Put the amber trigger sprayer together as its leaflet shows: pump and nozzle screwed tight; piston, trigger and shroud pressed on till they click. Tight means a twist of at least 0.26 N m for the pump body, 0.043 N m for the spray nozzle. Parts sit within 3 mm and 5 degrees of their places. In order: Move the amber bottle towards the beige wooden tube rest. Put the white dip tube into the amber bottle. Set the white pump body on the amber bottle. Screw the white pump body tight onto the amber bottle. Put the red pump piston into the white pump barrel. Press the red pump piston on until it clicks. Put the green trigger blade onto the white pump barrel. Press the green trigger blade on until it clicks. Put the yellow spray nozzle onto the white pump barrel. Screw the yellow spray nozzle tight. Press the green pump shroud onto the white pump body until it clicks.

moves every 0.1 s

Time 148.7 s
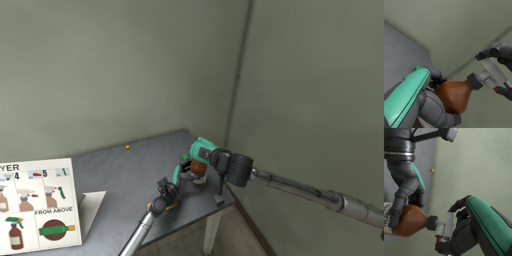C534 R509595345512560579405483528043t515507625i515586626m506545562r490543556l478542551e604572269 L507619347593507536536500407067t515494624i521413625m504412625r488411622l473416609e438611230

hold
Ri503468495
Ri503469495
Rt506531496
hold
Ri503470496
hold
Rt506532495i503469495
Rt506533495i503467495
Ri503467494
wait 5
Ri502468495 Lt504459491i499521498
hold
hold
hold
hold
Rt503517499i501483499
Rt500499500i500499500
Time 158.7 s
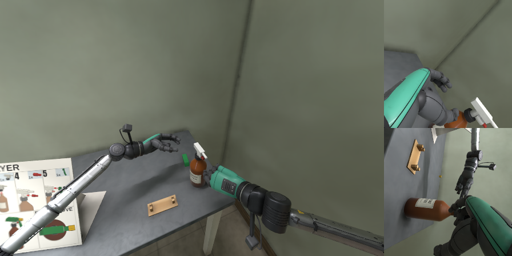C534 R527610327507559581404483521054t514500625i515594625m506544574r490540566l478539560e619568246 L482593356597525494496491400041t515481624i524425626m506426626r490460566l479461560e401590260

R539514503497506501500 L464467497500482505500t500491500i500506500m500505500
R531511501498505500500 L463469496500483505500t500497500i500506500m500505500
R522507499 L462472496500484505500t500497500
R513505499500502500500 L461473497501485504500t500496499i500504499m500503499
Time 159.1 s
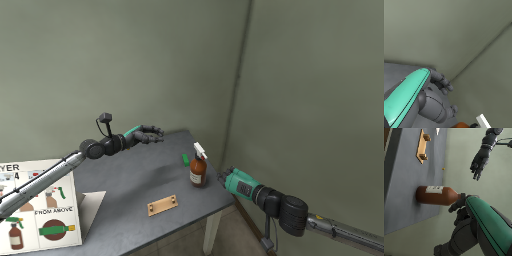C534 R539614327511561579405483526054t514500625i515594625m506544574r490540566l478539560e623563239 L467581356593533518521493402028t515475624i524432626m506433625r490460566l479461560e385577252

R506502499 L460475497501486503500t500499500i500501500m500501500
L459477498500486503500t500499500
L458478498500486503500m500499500e491489478
L457479499500487503500
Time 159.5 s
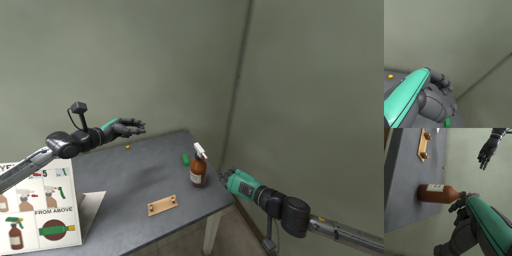C534 R540614327512560579405483527054t514500625i515594625m506544574r490540566l478539560e624562238 L450571355586536536540496408026t515474624i524433626m506433625r490460566l479461560e379568243

L456481500501488503500
L456482500501489502500
L456484501501490501500
L460486501501491501500
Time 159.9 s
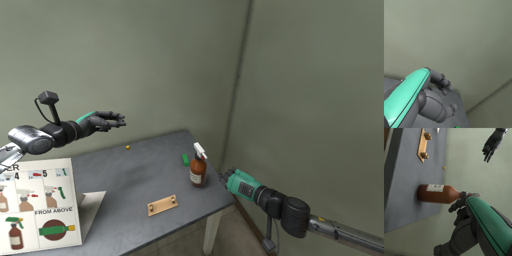C534 R540614327512560579405483527054t514500625i515594625m506544574r490540566l478539560e624562238 L432564356579538548553499415026t515474624i524433626m506432625r490460566l479461560e378569235

L465489501501493501500
L473492501500495500500
L481494501500497500500
L489496501500498500500
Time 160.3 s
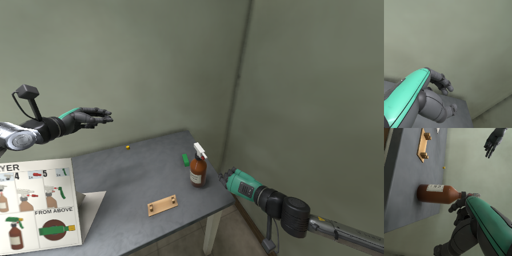C534 R540614327512560579405483527054t514500625i515594625m506544574r490540566l478539560e624562238 L422560357575538553558500418026t515474624i524433626m506432625r490460566l479461560e379570233

hold
L498500500
hold
hold
B500501499
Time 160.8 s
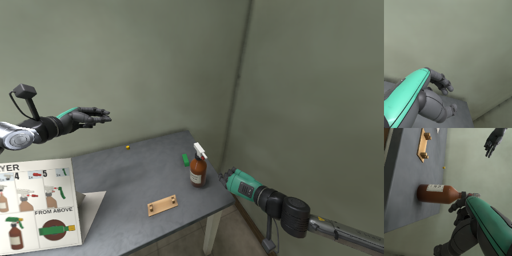C534 R539614327512560579405483527054t514500625i515594625m506544574r490540566l478539560e624562238 L421560357575538554558500419026t515474624i524433626m506432625r490460566l479461560e379570233

B499503499
B497508498
B494513498
B492517496
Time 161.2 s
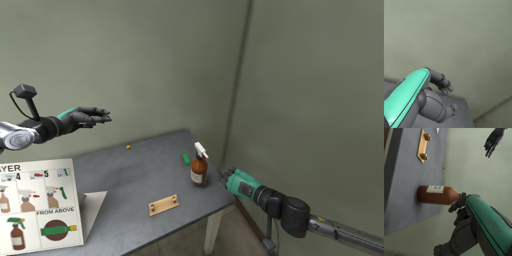C534 R539614326512561579405483527054t514500625i515594625m506544574r490540566l478539560e623562237 L421560357575538554558500419026t515474624i524433626m506432625r490460566l479461560e378570232

B491521496
B489526495
B487530494
B486533493
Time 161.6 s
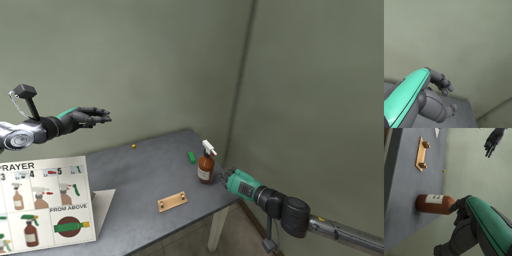C534 R539614326512561579405483527054t514500625i515594625m506544574r490540566l478539560e623562237 L421560357575538554558500419026t515474624i524433626m506432625r490460566l479461560e379570232

B485536493
B483539492
B482542491
B481545491
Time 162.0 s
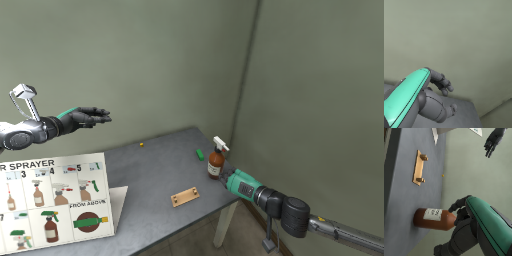C534 R539614327512560579405483527054t514500625i515594625m506544574r490540566l478539560e623562238 L421560357575538554558500419026t515474624i524433626m506432625r490460566l479461560e379570233

B480547491
B480548491
B480548490
B479549490
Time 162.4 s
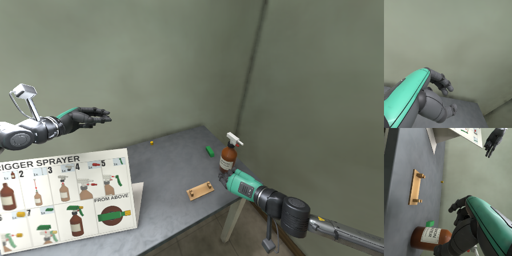C534 R540614327512560579405483527054t514500625i515594625m506544574r490540566l478539560e624562238 L421560357575538554558500419026t515474624i524433626m506432625r490460566l479461560e379571233

B479549490
B479549491
B480548491
B480547491
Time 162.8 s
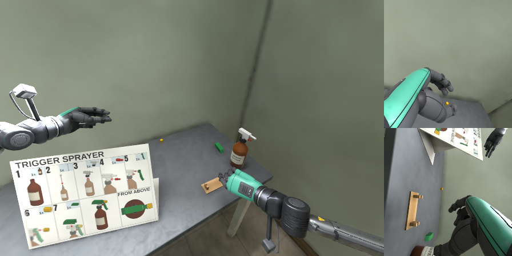C534 R540614327512560579405483527054t514500625i515594625m506544574r490540566l478539560e624562238 L421560357575538554558500419026t515474624i524433626m506432625r490460566l479461560e379571233

B481545490
B482543491
B483540492
B484537493
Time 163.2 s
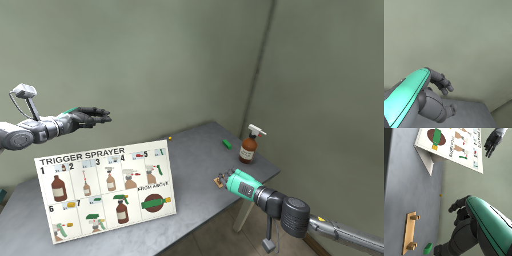C534 R540614327512560579405483527054t514500625i515594625m506544574r490540566l478539560e624562238 L421560357575538554558500419026t515474624i524433626m506432625r490460566l479461560e379571233

B486534493
B487531494
B488527495
B490523495
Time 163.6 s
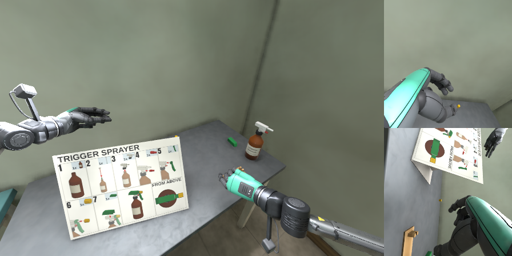C534 R540614327512560579405483527054t514500625i515594625m506544574r490540566l478539560e624562238 L421561357575538554558500419026t515474624i524433626m506432625r490460566l479461560e380570233

B493518496
B494514497
B496509498
B498505499
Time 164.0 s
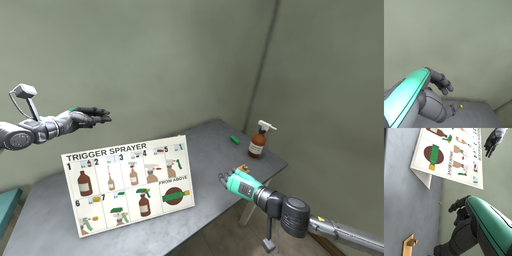C534 R540614327512560579405483527054t514500625i515594625m506544574r490540566l478539560e624562238 L421561357575538554558500419026t515474624i524433626m506432625r490460566l479461560e380570233

hold
hold
hold
hold
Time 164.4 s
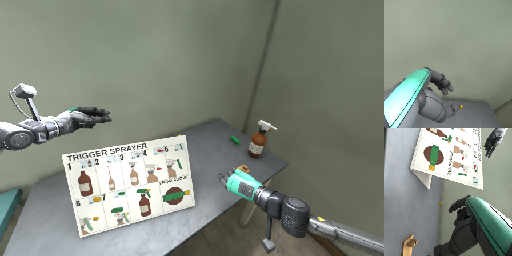C534 R539614327512560579405483527054t514500625i515594625m506544574r490540566l478539560e624562238 L421560357575538554558500419026t515474624i524433626m506432625r490460566l479461560e379571232

hold
L493507501498503503500
L486517504496506507500
L477528506494510512500
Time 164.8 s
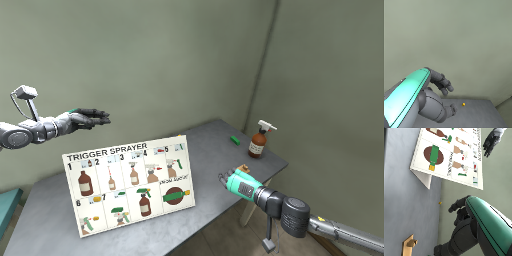C534 R539614327512560579405483527054t514500625i515594625m506544574r490540566l478539560e624562238 L419564357575543550555500417026t515474624i524433626m506432625r490460566l479461560e378568233

L470536507492514516500
L465543507491516518500
L463547506491517519500
L465546505492517519500
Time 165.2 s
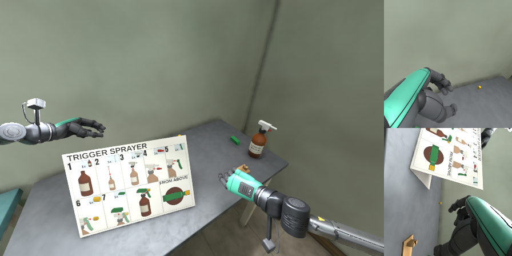C534 R540614327512560579405483527054t514500625i515594625m506544574r490540566l478539560e624562238 L405582359571565528536500407026t515474624i524433626m506432625r490460566l479461560e375560238

L467543503493516518500
L467544502493515517500e505503525
L466549501492515518500
L468552500491516517500
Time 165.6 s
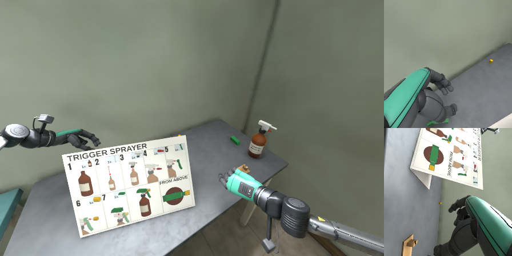C534 R539614327512560579405483527054t514500625i515594625m506544574r490540566l478539560e624562238 L391602359556582505514496401026t515474624i524433626m506432625r490460566l479461560e377560249

L471552500491516516500
L478547500493514513500
L485541500495510510500
L491532499497505507500
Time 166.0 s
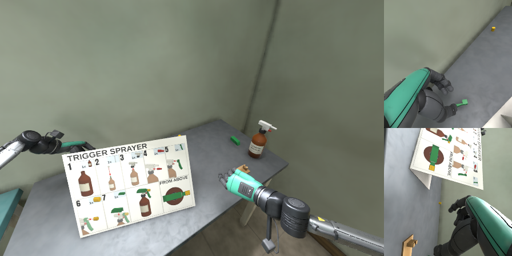C534 R540614326512560579405483527054t514500625i515594625m506544574r490540566l478539560e624562237 L381621359540591487496487401026t515474624i524433626m506432625r490460566l479461560e384568262

L495523499
L498514499
L500506500500500500500
hold
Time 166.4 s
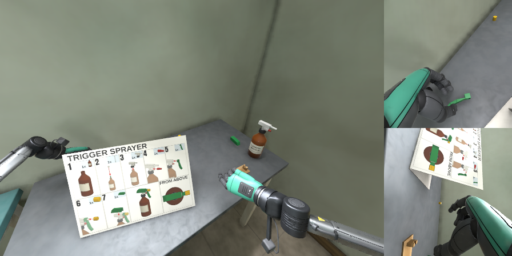C534 R540614327512560579405483527054t514500625i515594625m506544574r490540566l478539560e624562238 L380628358537592485495486401026t515474624i524433626m506432625r490460566l479461560e387570264

hold
L500500500
L500504500
L500510500
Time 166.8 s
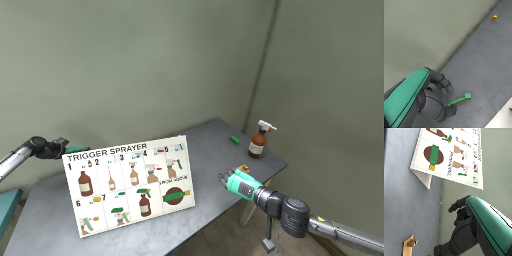C534 R539614327512560579405483527054t514500625i515594625m506544574r490540566l478539560e624562238 L379629358537592485495486401026t515474624i524433626m506432625r490460566l479461560e387570264

L500517500
L499522500
L499521500
L500518500
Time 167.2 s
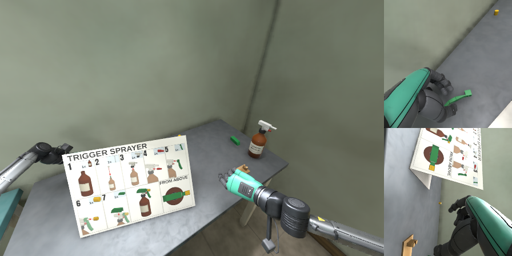C534 R540614327512560579405483527054t514500625i515594625m506544574r490540566l478539560e624562238 L379637358538591485495486401026t515474624i524433626m506432625r490460566l479461560e390573267

L500513500500500501500
L500509500
L500505500
hold
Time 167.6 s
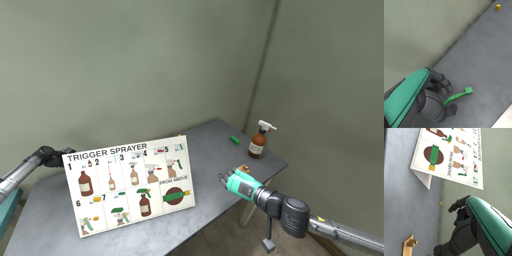C534 R540614327512560579405483527054t514500625i515594625m506544574r490540566l478539560e624562238 L379641359537592485495486401026t515474624i524433626m506432625r490460566l479461560e391574268

hold
hold
Lt500497500i500504499m500502500
Lt500495500i500507499m500504500
Li500506500m500504500
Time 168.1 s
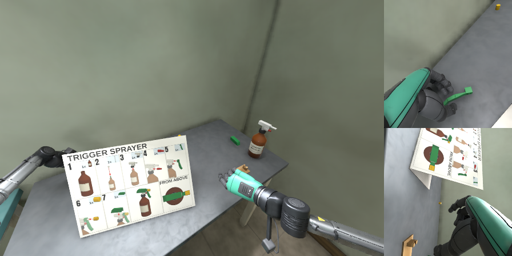C534 R540614327512560579405483527054t514500625i515594625m506544574r490540566l478539560e624562238 L379641359537592485495486401021t515471624i524436625m506434625r490460566l479461560e392574268

Lt500496500i500504500m500504500
Lt500496500i500504500m500504500
Lt500496500i500505500m500504500
Lt500496500i500505500m500505500
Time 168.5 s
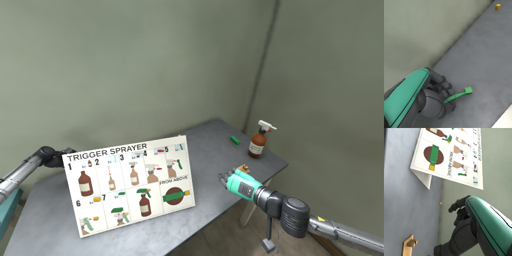C534 R540614327512560579405483527054t514500625i515594625m506544574r490540566l478539560e624562238 L379641358537592485495486401010t515466624i524442625m506440625r490460566l479461560e392574268

Lt500496500i500505500m500505500
Lt500495500i500505500m500505500
Lt500501500i500500499m500505500
Lt500495498i499503499m500501499
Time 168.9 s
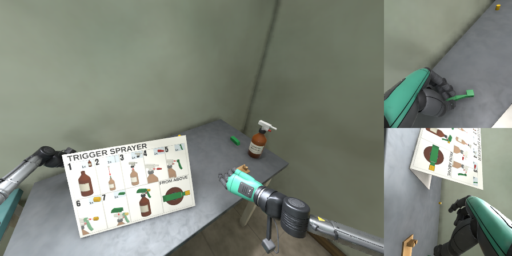C534 R539614327512560579405483527054t514500625i515594625m506544574r490540566l478539560e624562238 L379641359537592485495486401005t515465625i524446626m506444626r490460566l479461560e391574268

Lt501487496i498505498m500503498r500499498l500500498
Lt502481493i498508497m499505496r500500497l501500497
Li498509496m499507496r500500497
Lm499508496r500500497l501499497
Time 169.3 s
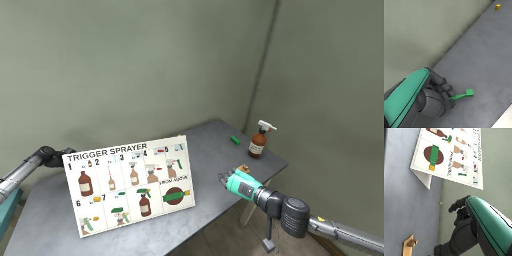C534 R539614327512560579405483527054t514500625i515594625m506544574r490540566l478539560e624562238 L379641359537592485495486401002t515462624i524446625m506444625r490460563l479461557e391574268

Lr500500497
Li498509497r500500497l500500498
Lr500499497l500500498
hold
